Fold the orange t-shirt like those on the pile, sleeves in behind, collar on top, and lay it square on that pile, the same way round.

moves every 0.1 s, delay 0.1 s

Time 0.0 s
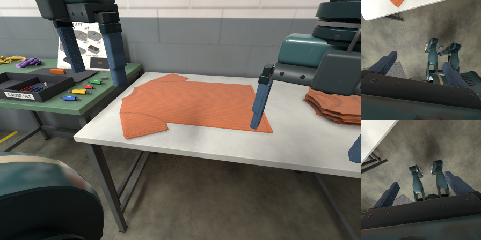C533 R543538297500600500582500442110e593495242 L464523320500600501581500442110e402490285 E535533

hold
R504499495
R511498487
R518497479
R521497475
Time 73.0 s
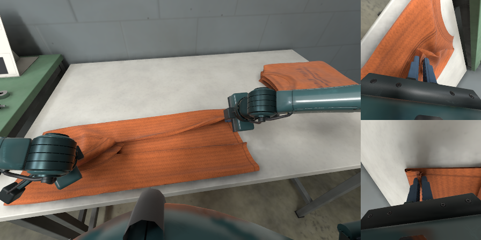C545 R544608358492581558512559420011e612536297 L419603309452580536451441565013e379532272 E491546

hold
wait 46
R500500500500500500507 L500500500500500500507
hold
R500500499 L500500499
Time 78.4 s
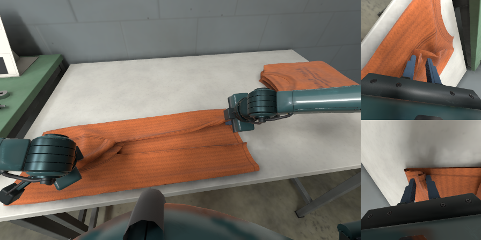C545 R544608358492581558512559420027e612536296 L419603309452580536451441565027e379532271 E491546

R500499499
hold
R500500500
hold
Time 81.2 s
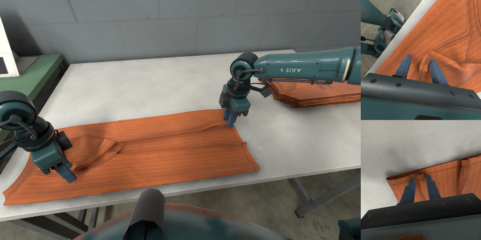C545 R544610354500600500514500401027e598532308 L424606305507599492436510576049e371533257 E491546

R502501491 L509500490500500500506
R502500491 L510500489
R501500492 L510500490
R501500493 L510500497
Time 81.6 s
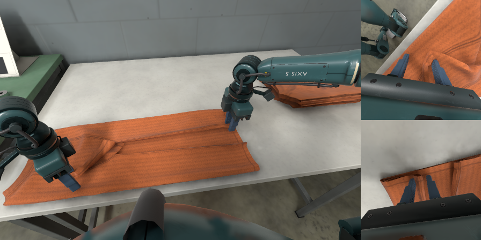C545 R545610350500600500514500401027e601532306 L429606300507599492436510576055e370533257 E491546

R501500493 L512500504e506496513
R501500493 L513500506
R501500493 L512500506
R501499493 L512500507
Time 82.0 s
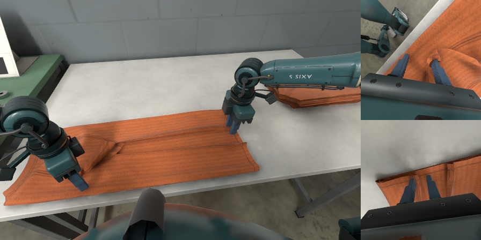C545 R545610347500600500514500401027e602532305 L434606301506599492436510576055e373533261 E491546

R501499494 L512500507
R501500494 L512500506
R501500493 L512500506
R501499493 L512500506
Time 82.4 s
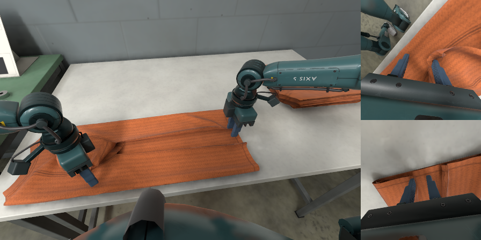C545 R546610344500600500514500401027e604531304 L439606304506599492436510576055e376533267 E491546

R501499494 L512500506
R501498496 L513500507
R501496498 L513500508
R500495499 L513500507
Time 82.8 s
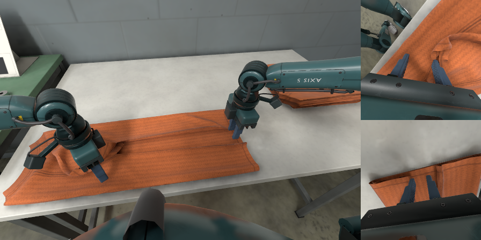C545 R546609342500600500514500401027e605531302 L445606307506599492436510576055e379533273 E491546

R500495499 L513500507
R500495500 L513500507e510497512
R500495500 L514500507e512497513
R500495499 L513500507
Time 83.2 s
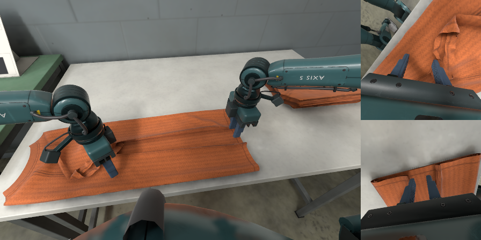C545 R546607342500600500514500401027e606530302 L450606310506599492436510576055e384532278 E491546

R500494500 L513500506
R500491503 L514498502
R501488506 L515496498
R501486507 L515495495
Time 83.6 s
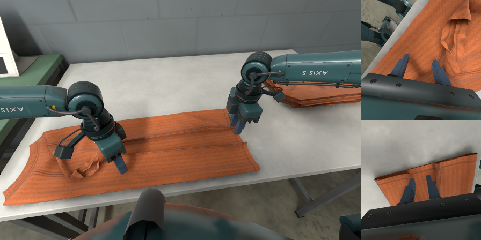C545 R546604342500600500514500401027e606529301 L456606312506599492436510576055e389532283 E491546

R501485507 L515493495
R502486507 L513488499501500501500
R503486506 L511483502502500501500
R503486506 L509481503502500502500
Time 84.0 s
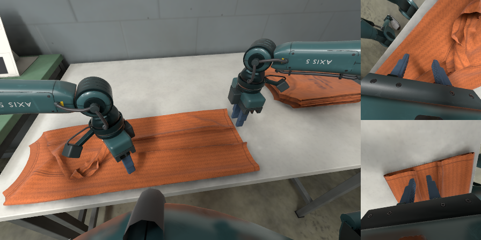C545 R547597345500600500514500401027e606527301 L463601311505600493436509576055e392530286 E491546

R503486507 L509480504503500502500
R503486506 L510480504503500502500
R502486506 L510480504502500502500
R502486506e498491500 L509481504502500503500e511484505
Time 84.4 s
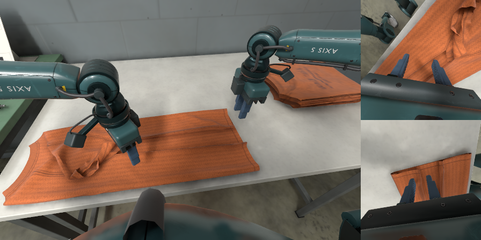C545 R548591348500600500514500401027e606525301 L467592312503600497436504576055e396525288 E491546

R502487506 L509482504503500502500
R502492504 L505489502
hold
L500500501
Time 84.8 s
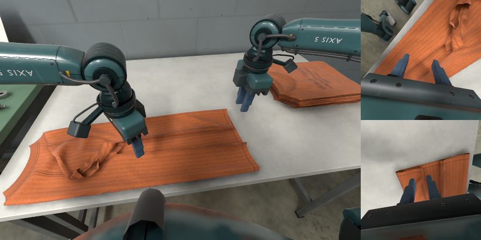C545 R549587350500600500514500401027e605523301 L470587313500600500435500576055e400520290 E491546

hold
L499500500500499500500
L494502502500493500500
L488503504500485500500
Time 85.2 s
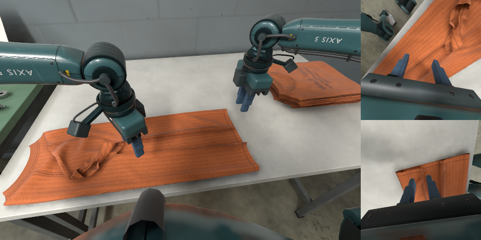C545 R549587350500600500514500401027e605523301 L469587314500600500434500575055e400520290 E491546

L485504504500482500500
L484504504500482501503
L485504505500482501500
L485503505500481500500
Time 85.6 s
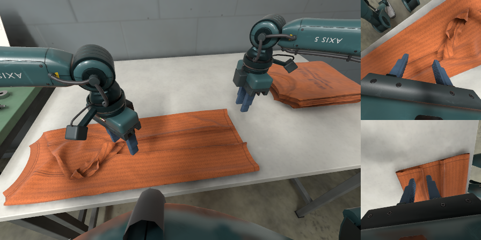C545 R549587350500600500514500401027e605523301 L463588316500600500416500555058e396521287 E491546

L485503504500481500500
L485504505500482500500
L485504505500482500500
L485504505500482500503e493498493
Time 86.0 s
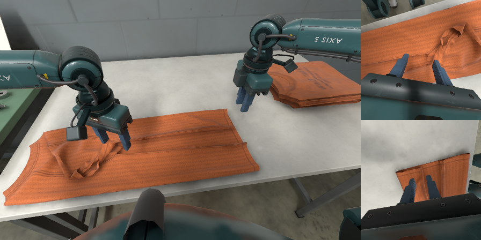C545 R549587350500600500514500401027e605523301 L456590318500600500404500529058e392522284 E491546

L485503505500482500500
L485503505500482501500
L485504504500482501500
L485503504500481500500
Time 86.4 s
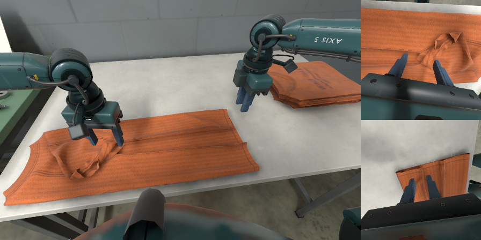C545 R549587350500600500514500401027e605523301 L449592320500600500400500501061e388522281 E491546

L485503505500482500500
L485504505500482500500
L485504505500482500500
L485503504500482501503
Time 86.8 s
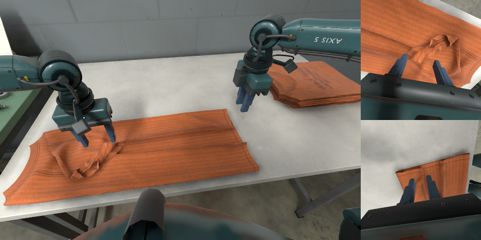C545 R549587350500600500514500401027e605523301 L443593322500600500404500473061e385523278 E491546

L485503504500482501500
L485504505500481500500
L485504505500481500500
L486503504500482500500
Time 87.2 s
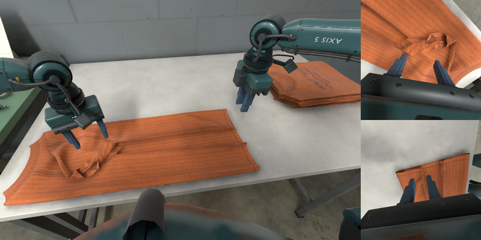C545 R549587350500600500514500401027e605523301 L436595324500600500415500447064e383524275 E491546

L485503505500482500500e496498494
L485504505500482501503
L485503505500482501500
L486504504501483500500
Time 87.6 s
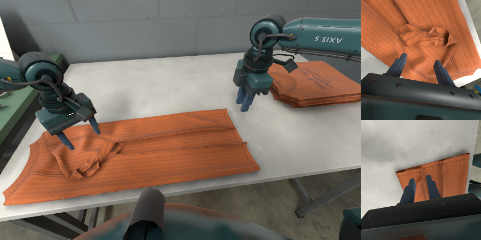C545 R549586350500600500514500401027e605523301 L430596326500600499433500426067e381524273 E491546

L491511502501490500500
L498517501500497500500
L501519500
L500519500
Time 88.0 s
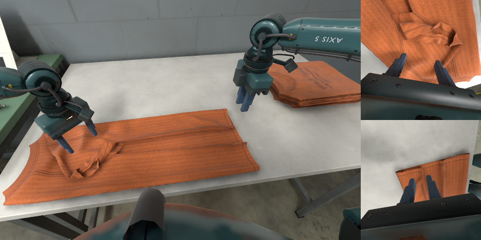C545 R549586350500600500514500401027e605523301 L427601327500600500443500418067e380526272 E491546

L500520500
L501518499500501500504
L504511493500503500500
L507504489500504500505
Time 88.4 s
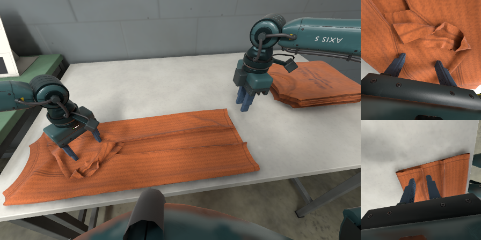C545 R549587350500600500514500401027e605523301 L427609327500600500442500418071e381530274 E491546

L509501487500505500500
L510500486500506500505
L510500486500506500500
L509500486500506500507
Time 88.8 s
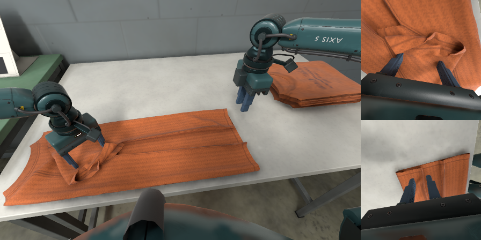C545 R549587350500600500514500401027e605523301 L431610321500600500436500423081e380530273 E491546

L508500486500506500500
L507500486500507500507e499496498
L507500486500508499500
L507500486500508499508
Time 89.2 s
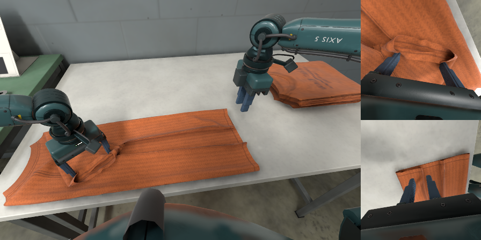C545 R549587350500600500514500401027e605523301 L435610315500600500428500430095e379530272 E491546

L506500486499507500500
L506500486499507500503
L506499486500505500500
L506499485500502500503
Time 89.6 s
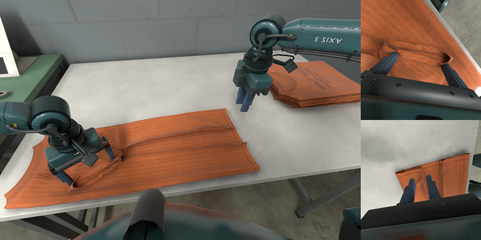C545 R549587350500600500514500401027e605523301 L437610309500600500421500438106e378530271 E491546

L505498485
L505497486
L504493491
L503488496
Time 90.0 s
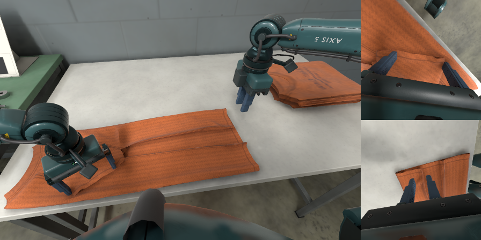C545 R549587350500600500514500401027e605523301 L440609302500600500421500439109e377529269 E491546

L502486498
L504486500500500500490
L512485504e508489509
L520483508500500500481
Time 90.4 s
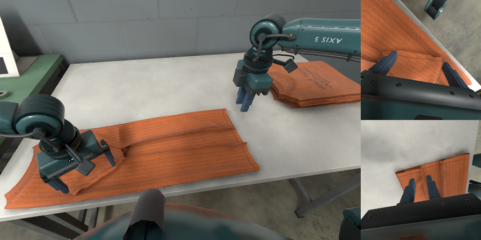C545 R549587350500600500514500401027e605523301 L441603302500600500421500439104e377527269 E491546

L523482509
L523482509500500500490
L524482510
L524482510500499500490
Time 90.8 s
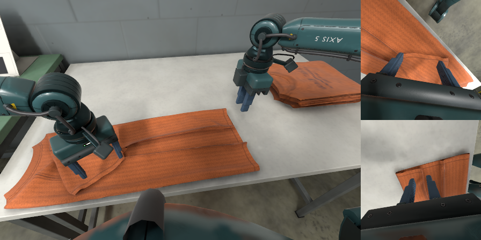C545 R549586350500600500514500401027e605523301 L451594306500600500421500439081e384522276 E491546

L523482510
L521483509
L514489505
hold
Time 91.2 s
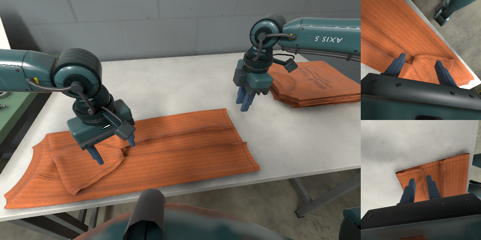C545 R549586350500600500514500401027e605523301 L461587310500600500421500439071e392518283 E491546

hold
hold
hold
R500496500e500495500 L500496500e501493500
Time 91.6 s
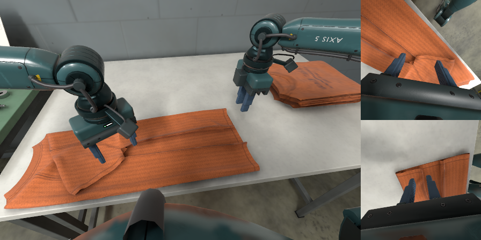C545 R549586350500600500514500401027e605523301 L461586310500600500421500439071e393517284 E491546

R500489500e500488500 L500490500e501486500
R500482500e500482500 L500482500e500482500
R500477500e500479500 L500477500e500479500
R500472500e500477500 L500472500e500476499
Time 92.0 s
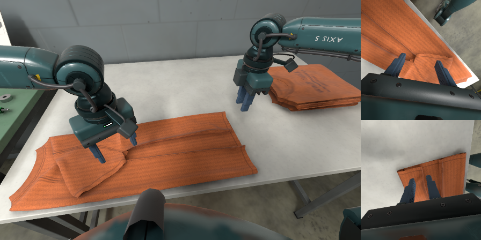C545 R549586350500600500514500401027e605524301 L461586310500600500421500439071e393518284 E491546

R500476499e500478500 L500475501e500477499
R500480500e500479500 L500480501e500480500
R500480500e500480500 L500481500e500480500
R500480500e500480500 L500481500e500480500
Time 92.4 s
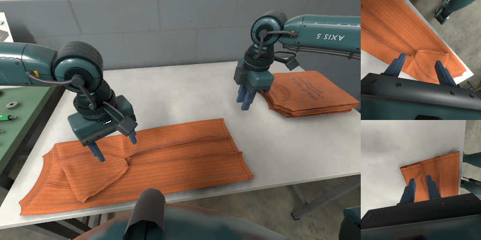C545 R549585350500600500514500401027e605523301 L461585310500600500421500438071e393517283 E491546

R500481500e500480500 L500481500e500480500
R500481500e500480500 L500481500e500480500
R500481500e500481501 L500481500e500481500
R500484500e500481501 L500484500e500482501
